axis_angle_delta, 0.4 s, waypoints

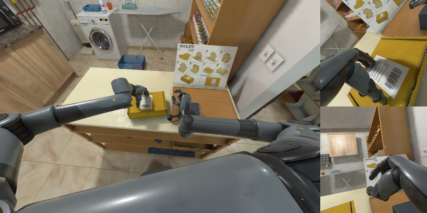R 509 -190 1003, 88 22 -43, 46 -67 58, 7, tips 17 30 123, 25 63 125, 6 43 75, -13 40 66. L 569 8 939, -1 1 -100, -78 62 1, 89, tips 17 6 124, 28 -99 125, 6 -99 125, -17 -99 121. Base. Head -12 55. Camera 121 -15 1478, 56 -12 -82, -21 -98 0

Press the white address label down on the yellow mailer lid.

right position: 0.0 0.0 0.0; gripper: 0.7; thumb: 0.1 0.1 0.0; index: 0.0 0.0 0.0; middle: 0.0 0.0 0.0; ring: 0.0 0.0 0.0
left position: 0.0 0.0 -0.6; rotation: 0.58 0.04 0.81 0.1; gripper: 8.9; thumb: 0.0 0.0 0.0; index: 0.0 0.1 0.0; middle: 0.0 0.0 0.0; ring: 0.0 0.0 0.0
base: 0.0 0.0 0.0
head: -0.2 -0.1
